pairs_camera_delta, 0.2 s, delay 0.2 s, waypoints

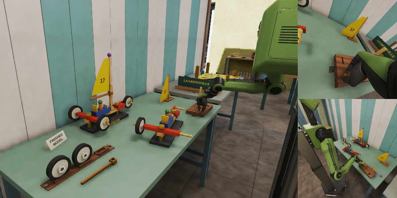R 346 71 1289, -3 95 30, -40 -29 87, 1, tips 15 35 124, 17 58 125, 6 44 69, -10 40 61. Base. Camera 493, 3 -95 -31

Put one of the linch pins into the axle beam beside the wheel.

position x=-1 y=-4 z=-2 grip=-1 thumb thumb_x=+1 thumb_y=+7 thumb_z=-2 index index_x=+1 index_y=-8 index_z=-3 middle middle_x=+0 middle_y=+0 middle_z=-3 ring ring_x=+0 ring_y=+1 ring_z=-2 | base forward=+0 left=+0 turn_left=-0.1
